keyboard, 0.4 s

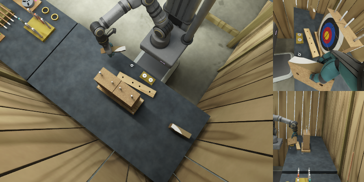R -149 1082 482, 17 90 39, 10 38 -92, 28, tips 12 17 104, 17 58 105, 3 59 105. Base. Camera 1296, 0 98 19, 100 0 0

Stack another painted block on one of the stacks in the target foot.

> d38 r53 s55 i12 q22 j14 x15
